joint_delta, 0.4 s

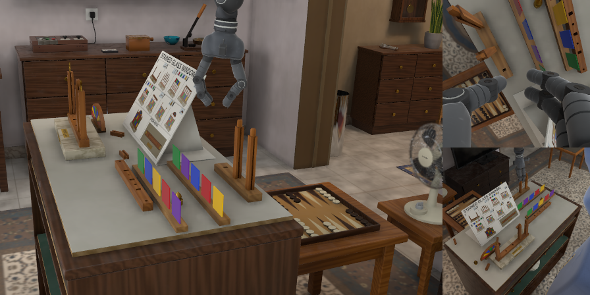R joints 121 37 -135 77 -75 32 -29, 876 -442 246, -7 1 -100, -89 46 7, 28, tips 0 -26 177, 15 25 179, -15 24 178. Torso joints 686. Base. Camera 349 -1749 610, 36 87 -34, 93 -37 4

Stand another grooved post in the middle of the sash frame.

R465470472384501526417501t500500500i500500500m500500500 B500500500
